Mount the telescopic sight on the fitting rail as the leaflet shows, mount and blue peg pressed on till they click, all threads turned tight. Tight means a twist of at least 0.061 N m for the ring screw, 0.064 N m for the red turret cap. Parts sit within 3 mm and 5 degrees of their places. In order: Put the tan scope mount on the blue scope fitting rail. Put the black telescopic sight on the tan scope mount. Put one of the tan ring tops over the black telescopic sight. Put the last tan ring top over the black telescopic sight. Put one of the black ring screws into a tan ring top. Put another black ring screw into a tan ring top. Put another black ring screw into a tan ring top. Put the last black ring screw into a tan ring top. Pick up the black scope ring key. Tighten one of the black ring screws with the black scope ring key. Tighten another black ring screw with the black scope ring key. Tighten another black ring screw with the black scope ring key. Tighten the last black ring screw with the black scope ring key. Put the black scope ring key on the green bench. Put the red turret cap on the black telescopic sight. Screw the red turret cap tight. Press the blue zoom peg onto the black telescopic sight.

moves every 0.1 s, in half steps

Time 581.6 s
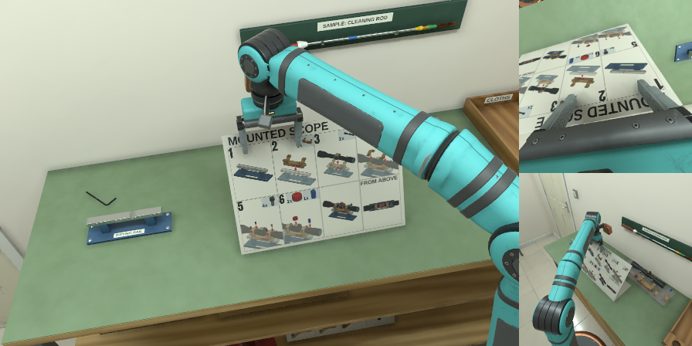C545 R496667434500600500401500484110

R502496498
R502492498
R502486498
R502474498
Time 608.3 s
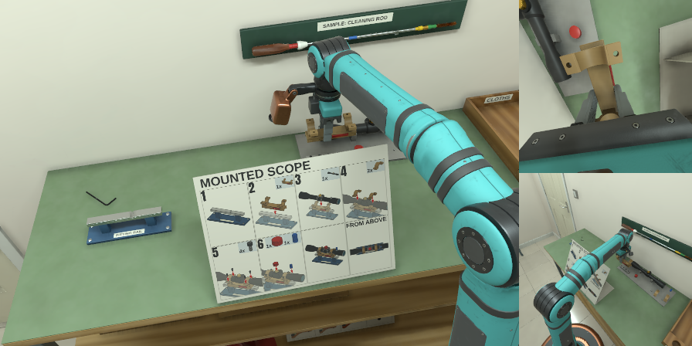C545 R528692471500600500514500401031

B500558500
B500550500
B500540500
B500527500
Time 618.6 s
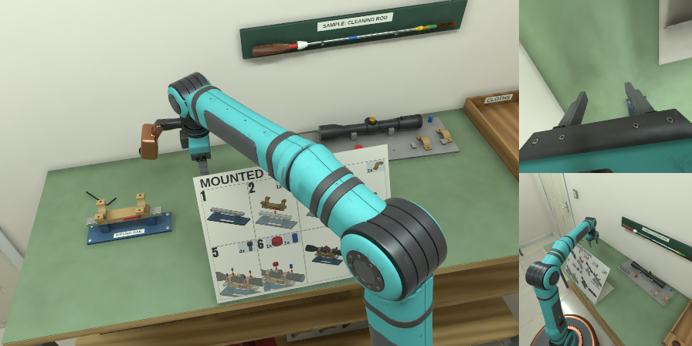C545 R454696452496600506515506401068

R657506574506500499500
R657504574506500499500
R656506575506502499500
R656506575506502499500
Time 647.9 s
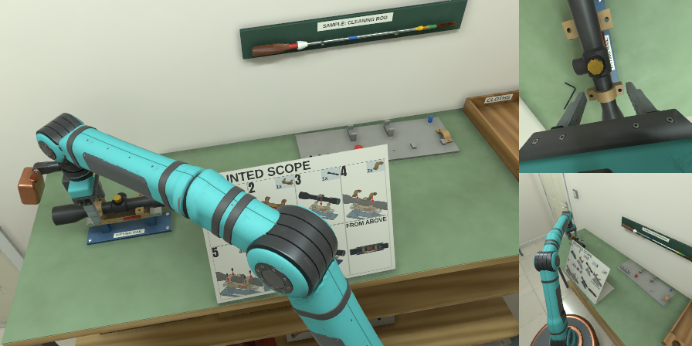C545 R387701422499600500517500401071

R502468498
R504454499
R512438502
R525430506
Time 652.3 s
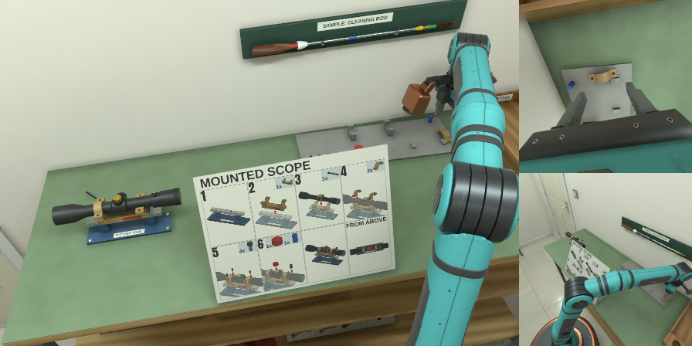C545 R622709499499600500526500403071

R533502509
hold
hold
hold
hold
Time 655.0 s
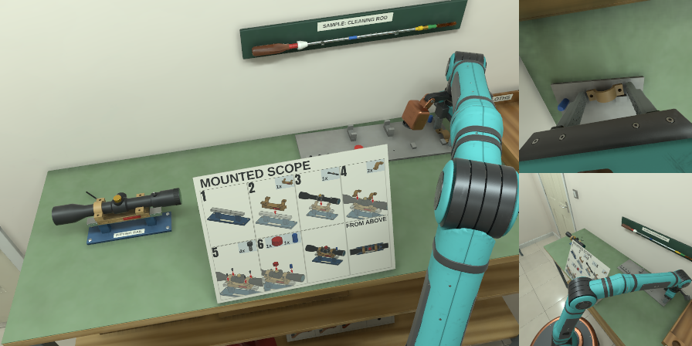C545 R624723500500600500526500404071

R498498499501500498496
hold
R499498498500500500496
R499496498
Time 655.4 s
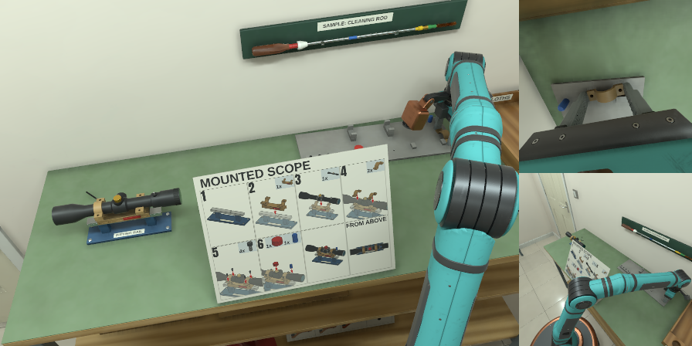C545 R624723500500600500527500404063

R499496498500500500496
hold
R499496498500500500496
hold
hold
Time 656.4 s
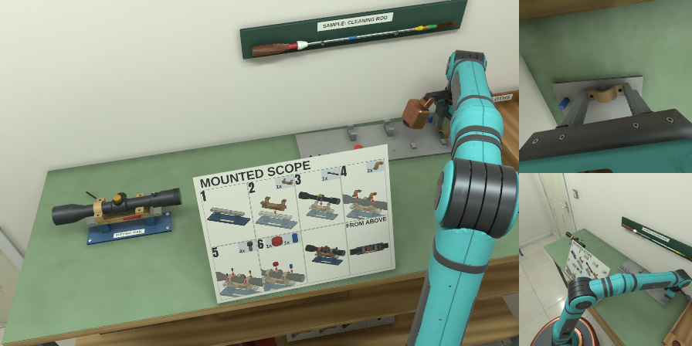C545 R624722500500600500526500404061

R474444491
R453438483
R424440473
R399444462
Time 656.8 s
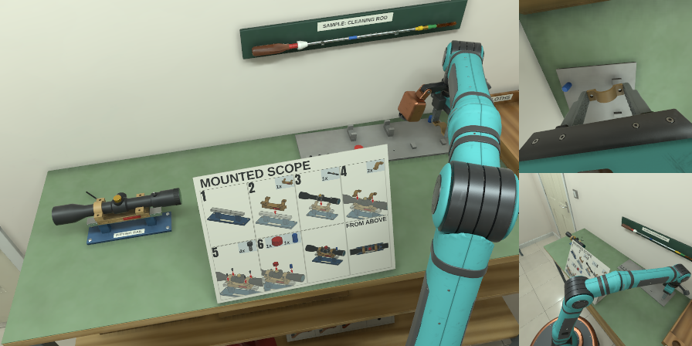C545 R618713498500600500526500404061

R372456452500502500500
R355466448
R344474443
R337476442500502500500
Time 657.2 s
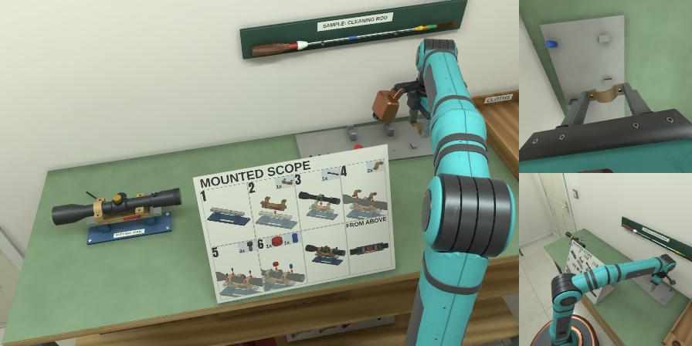C545 R597707491500600500526500403061

R336476440
R336478440499502502500
R336478439500502502500
R336478439
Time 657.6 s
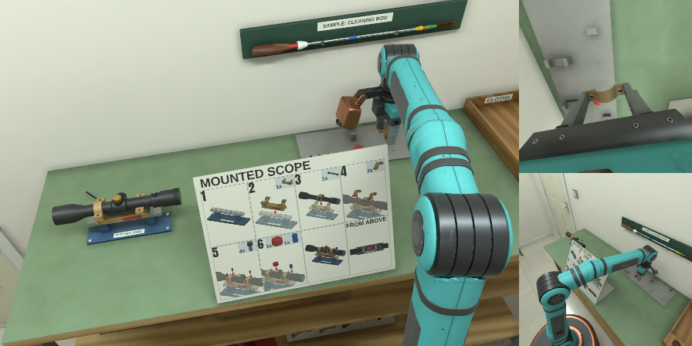C545 R571704482501600500525500403061

R336478440500502502500
R336476440501502502500
R335478441500504502500
R336476439
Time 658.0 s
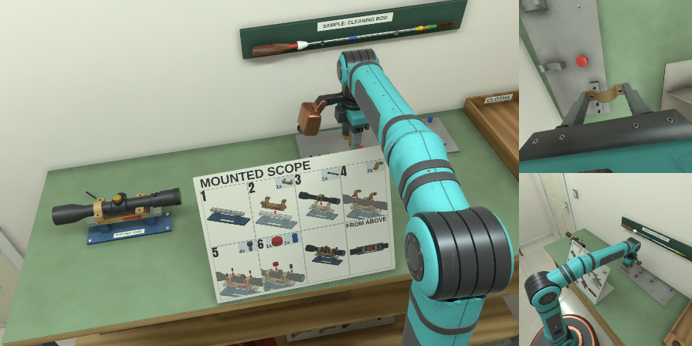C545 R546701473501600500523500403061

R335478440
R335478439500502502500
R335478440
R335478440500502502500
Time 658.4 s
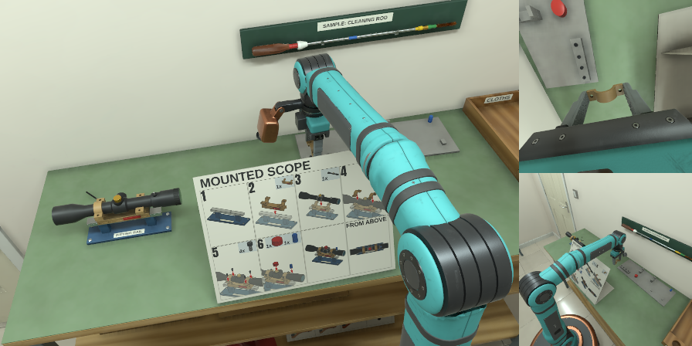C545 R520698464501600500522500402061

R337478441500502502500
R337478441
R337478442500502502500
R334478442500502502500
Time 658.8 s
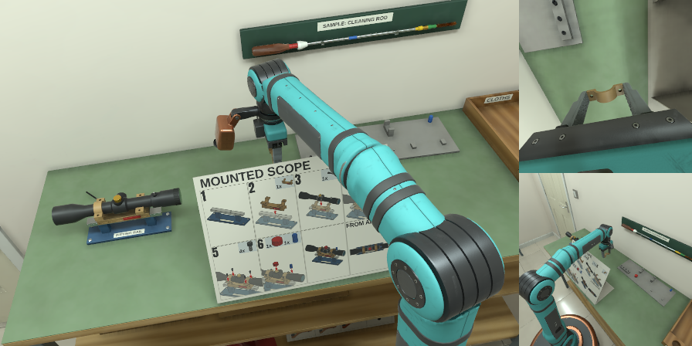C545 R494695455501600500521500402061

R335478440
R337478441500502502500
R337478440500502502500
R336478442500502502500
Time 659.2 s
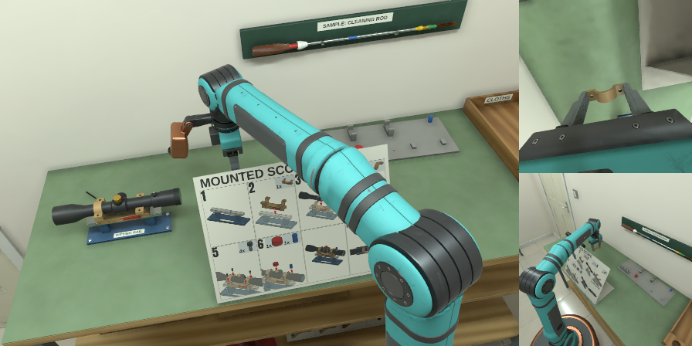C545 R468691446500600500520500402061

R336478441500502502500
R336478441500502502500
R336478442500502502500
R338480443500504502500
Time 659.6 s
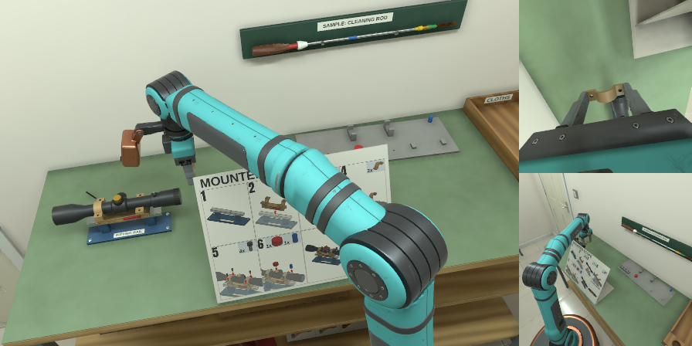C545 R442688437500600500518500402061

R348486445
R361494450
R386500458
R410508466
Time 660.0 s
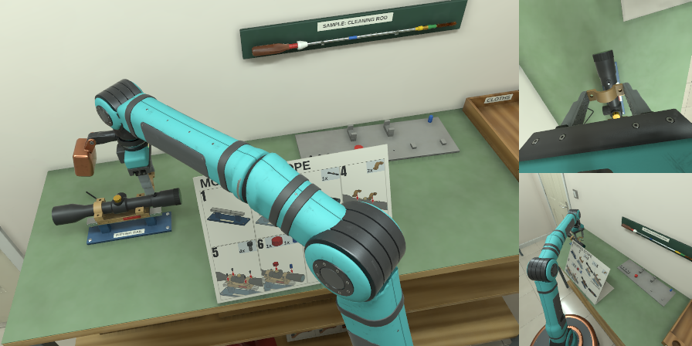C545 R419687429500600500517500401061

R443512478
R468512486
R487510494
hold
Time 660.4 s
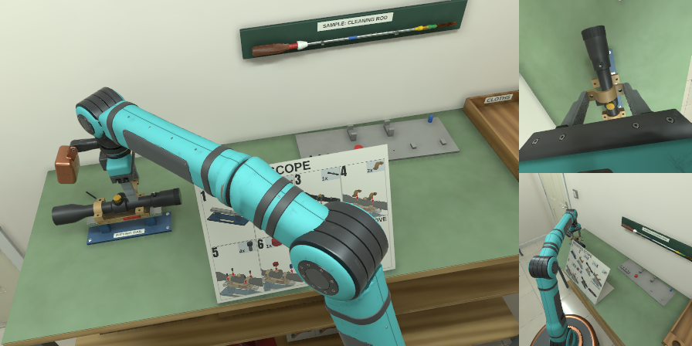C545 R412689426500600500517500401061

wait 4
R502496498
R504496499
R506496499
hold
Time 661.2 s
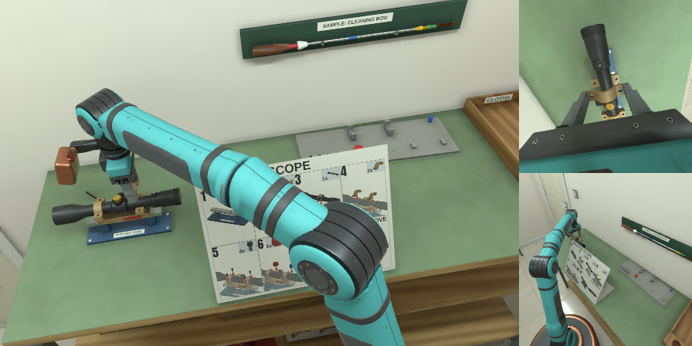C545 R411690426500600500517500401061

hold
hold
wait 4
R502506498
R502518498
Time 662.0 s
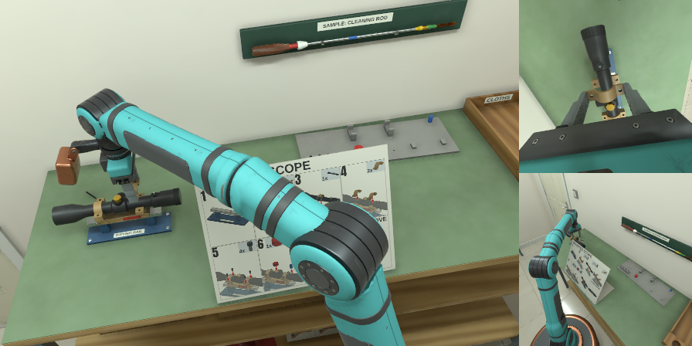C545 R412690426500600500517500401061

R502534498
R502546498
R502546498
R503542496
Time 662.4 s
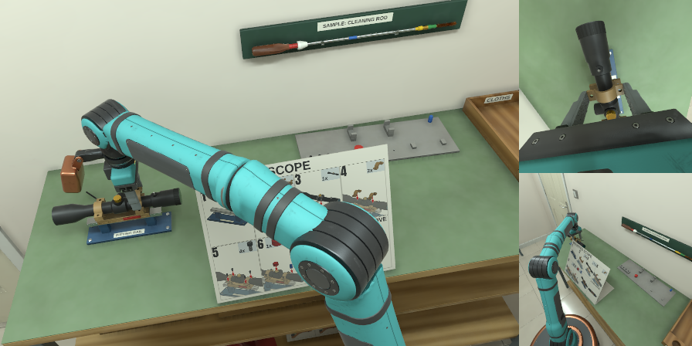C545 R412697426500600500517500401061

R502528498
R502520498
hold
hold
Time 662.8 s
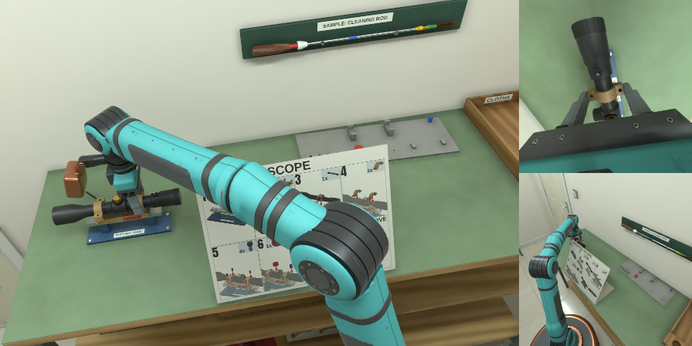C545 R412701426500600500517500401061

hold
R502498498500502500510
hold
hold
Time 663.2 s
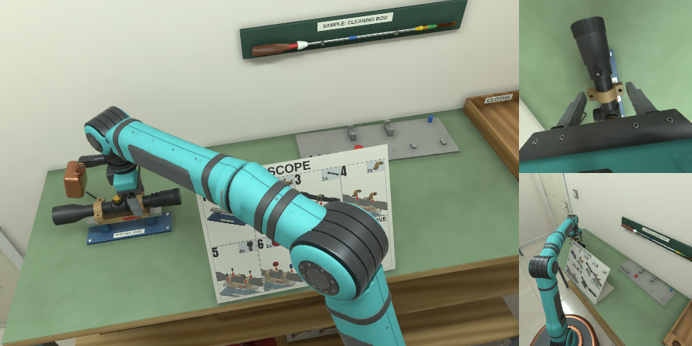C545 R412701426500600500516500401071

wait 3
R502492498
R502484498
R502468498
R504452499500500500496
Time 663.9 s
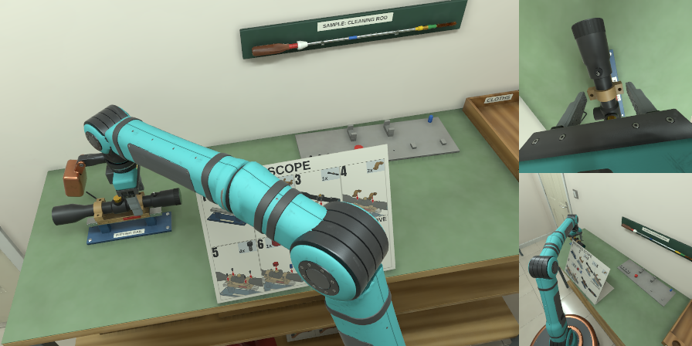C545 R412700426500600500516500401071

R510438500
R522430502500500500496
R542432505500500500496
R562438508500500500496
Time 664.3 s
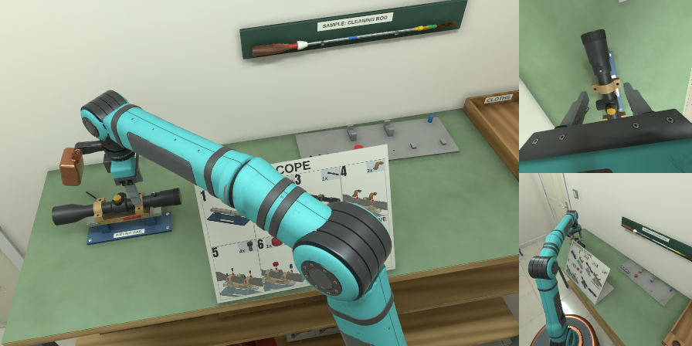C545 R413691426500600500516500401063

R585456512500500500496
R601474515500500500496
R607500516500500500496
R601520515500500500496
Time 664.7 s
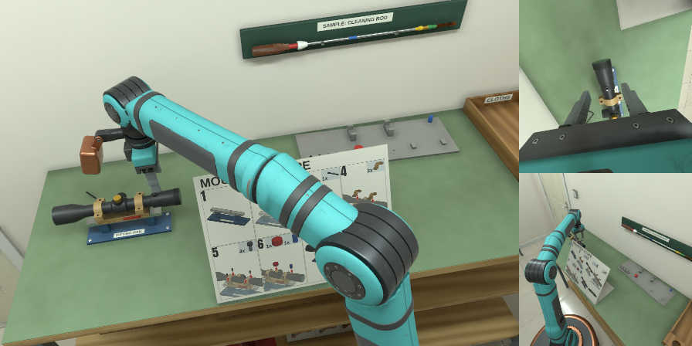C545 R428685429500600500516500401055

R583542512500500500496
R563558508500500498496
R542568505502500498496
R524568502502500498496
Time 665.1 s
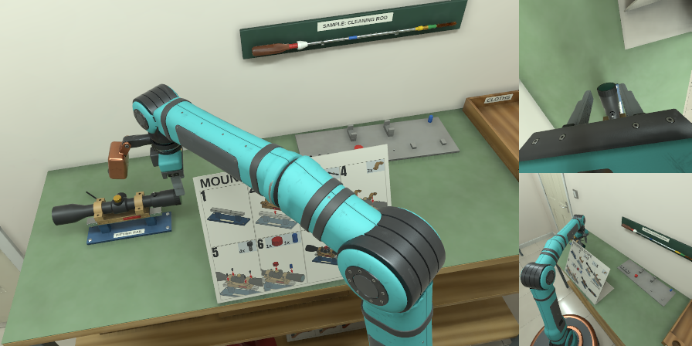C545 R439692431500600500516500401047

R512556498500500500496
R506542499500500500496
R504522499500500500496
R502510498500500500496
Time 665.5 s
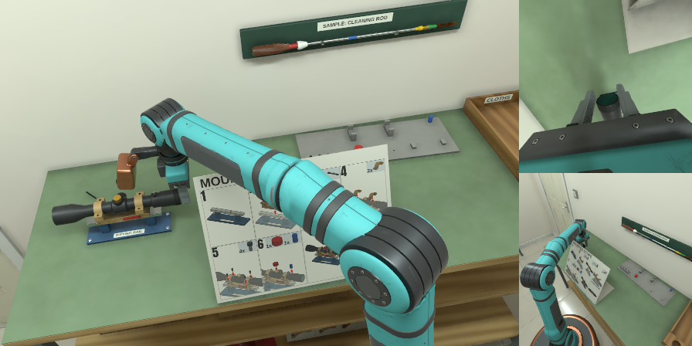C545 R441701431500600500516500401039

R502502498500500500496
R502498498500500500496
R502498498500500500496
R502496498500500500496
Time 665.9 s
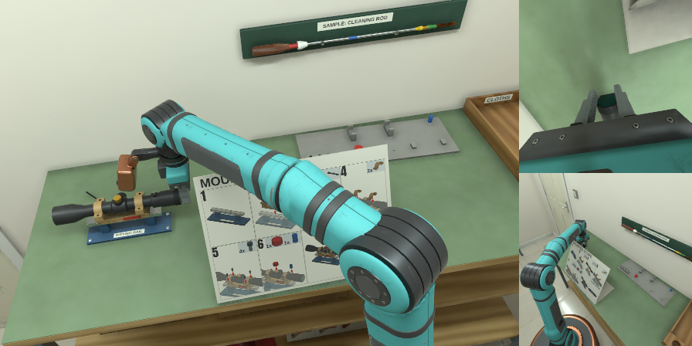C545 R441702431500600500516500401031

R502496498500500502496
R502496498500500502496
R502496498500500500496
R502498498500500500496
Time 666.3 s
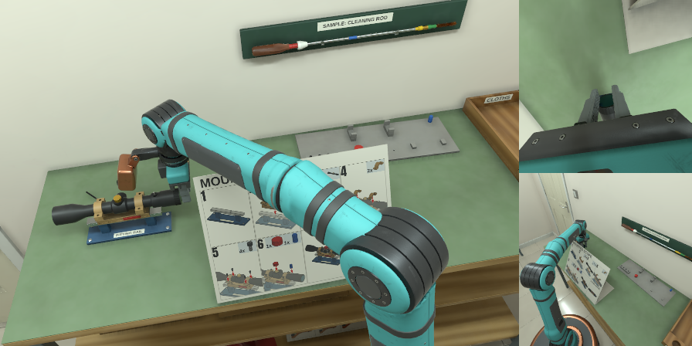C545 R441702431500600500516500401023

R502498498500500500496
R502498498502500500496
R502496498502500500496
R502496498500500500496
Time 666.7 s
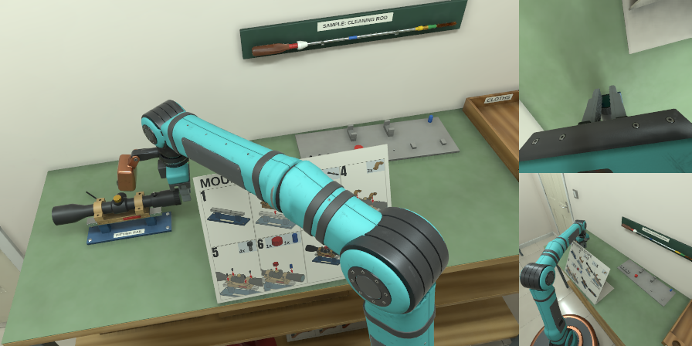C545 R441702431500600500516500401015

hold
hold
R500498498
hold
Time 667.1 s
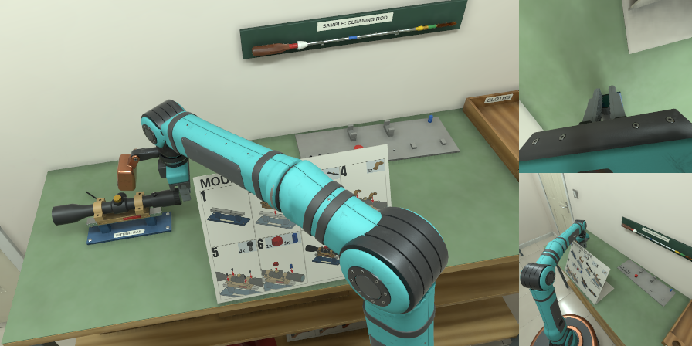C545 R441702431500600500516500401014

R496498497
R494496497
R494496497
R494496497
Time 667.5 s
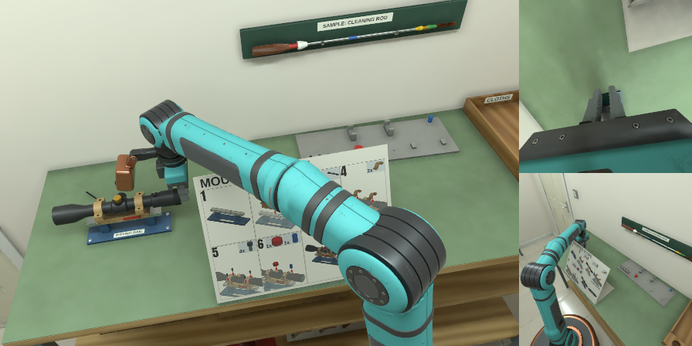C545 R440702431500600500516500401014

R496498497
R496498497
hold
hold
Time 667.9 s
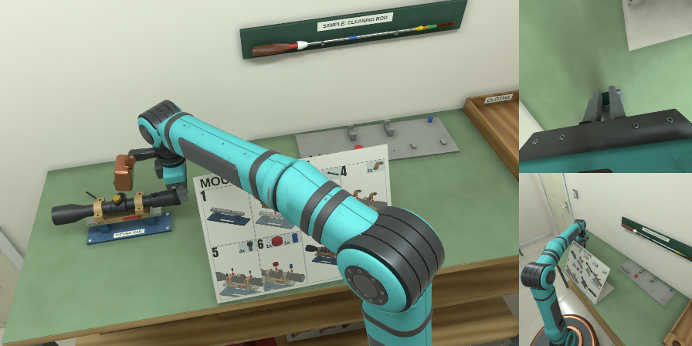C545 R439702431500600500516500401014

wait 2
R506498499
R510496500
R510492500
R508486499
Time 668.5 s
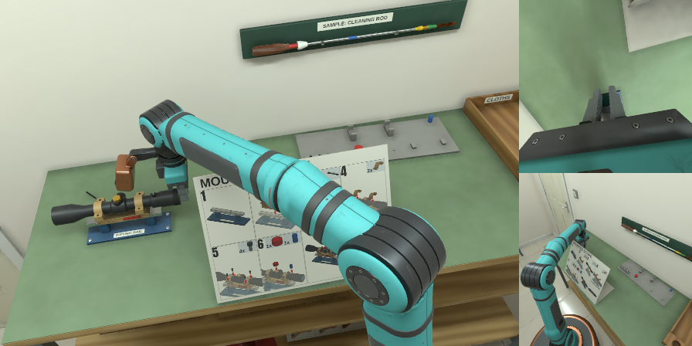C545 R440702431500600500516500401014

R508480501
R512474504
R526472512
R545474524
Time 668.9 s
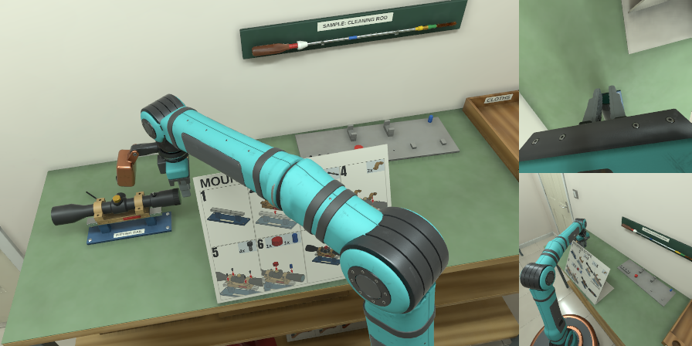C545 R442698432500600500516500401014

R575482539
R599494553
R623506567502502500500
R637516577
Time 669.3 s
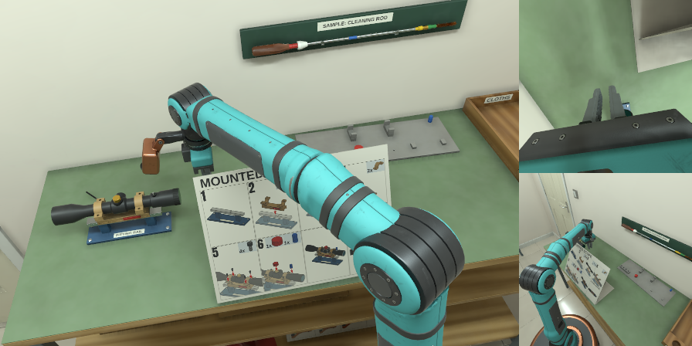C545 R457698441500600500516500401014

R649522583
R652524585500502500500
R655526585
R655524585500504498500
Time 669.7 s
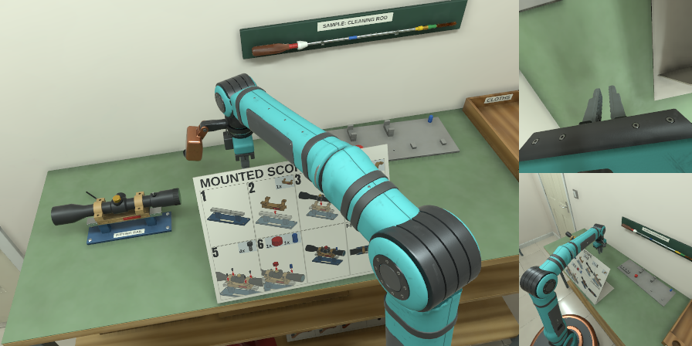C545 R481702454499600500515500401014

R655526586
R655526586502504498503
R652526584
R646524581
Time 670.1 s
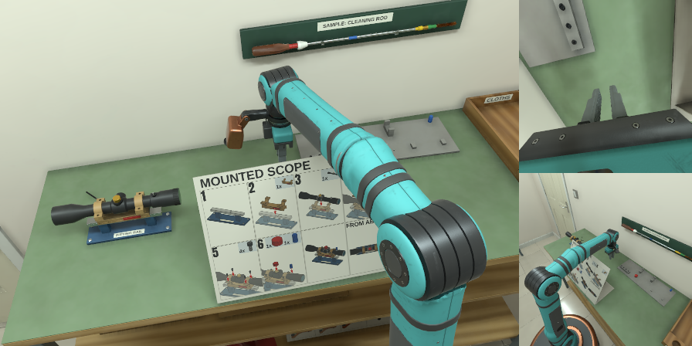C545 R504707468499600500513500401017

R632522572
R611518563500502498500
R583512547
R558508532
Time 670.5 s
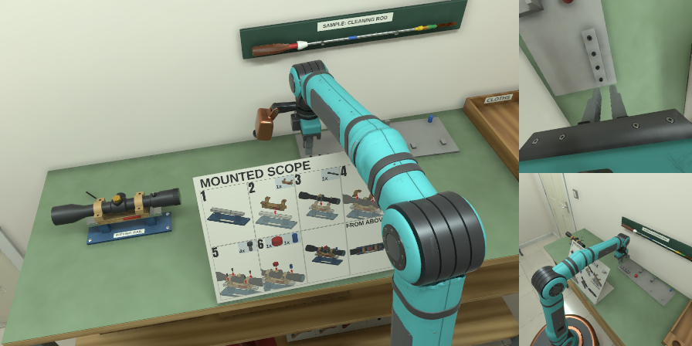C545 R521710477500600500512500401017

R534504516
hold
hold
R502498500
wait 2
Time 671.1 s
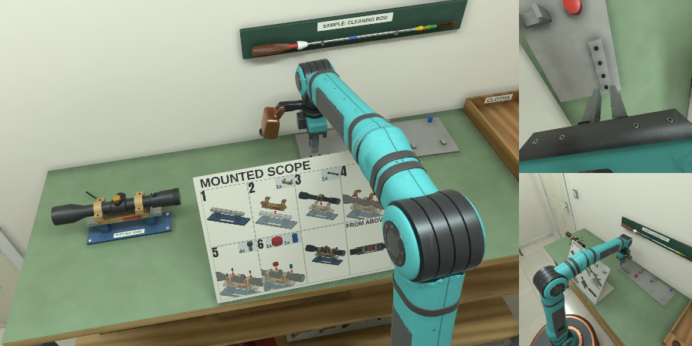C545 R524710479500600500512500401017

hold
hold
R498498498
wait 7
R500504498
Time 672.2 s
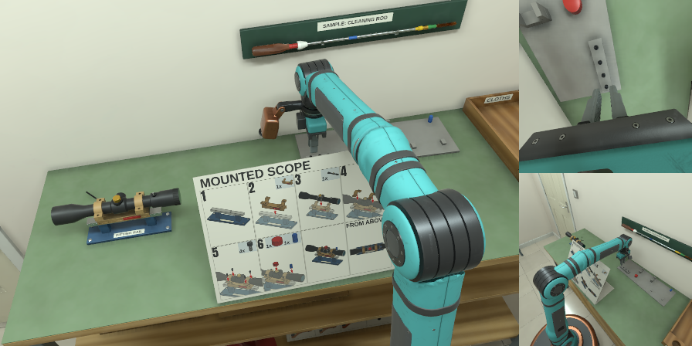C545 R524710479500600500512500401017

R500512498
R500526496
R500534496
R500536496
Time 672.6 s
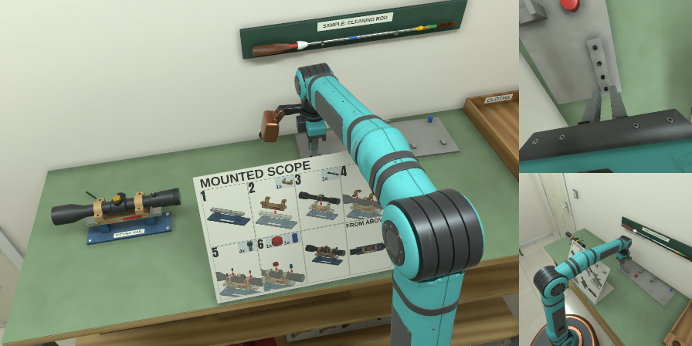C545 R524714479500600500512500401017

R500532498
R500524498
R500514498
R500506498
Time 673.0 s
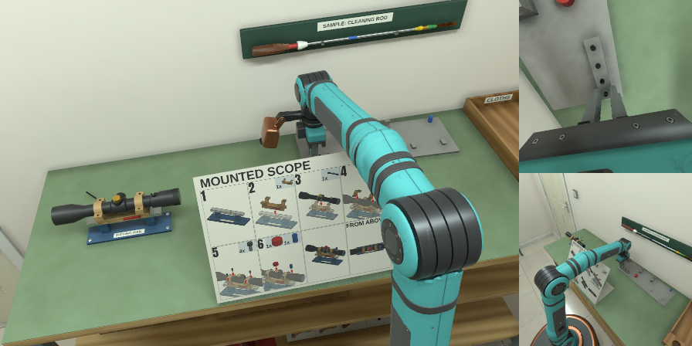C545 R524719479500600500512500401017

hold
hold
R500498498500500500483
hold
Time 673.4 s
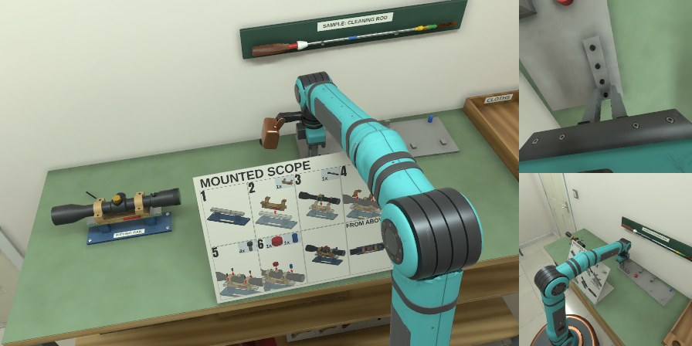C545 R524719479500600500512500401015

hold
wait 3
R500492500
R500486500
R502470498
